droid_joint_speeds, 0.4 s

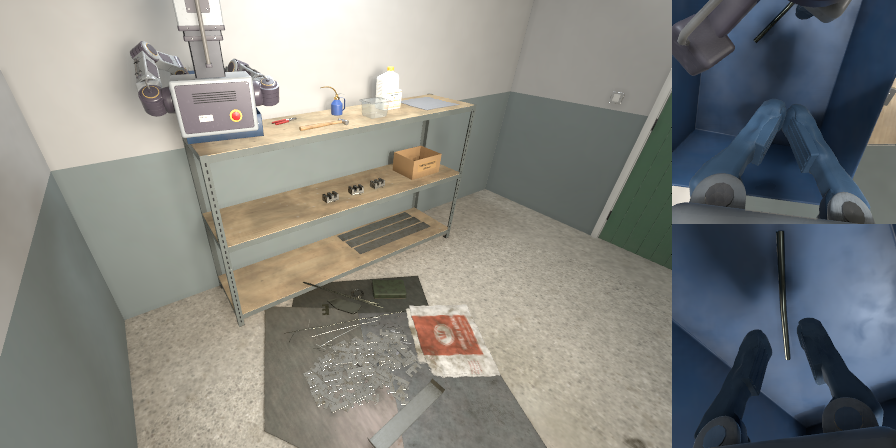R joints 110 -16 31 51 41 -53 -78, 492 -33 1257, -1 1 -100, 94 -35 -1, 20. L joints 127 7 36 74 23 -53 -93, 484 70 1356, 0 -32 -95, -100 1 0, 0. Torso joints 817. Base. Camera -1477 31 1770, 79 -29 -53, -35 -94 -1

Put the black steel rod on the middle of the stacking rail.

[-0.02, -0.01, -0.01, 0.00, -0.02, 0.03, 0.01, 0.72, 0.00, 0.00, 0.00, 0.00, 0.00, 0.00, 0.00, 1.00, 0.000, 0.000, 0.000, 0.000]
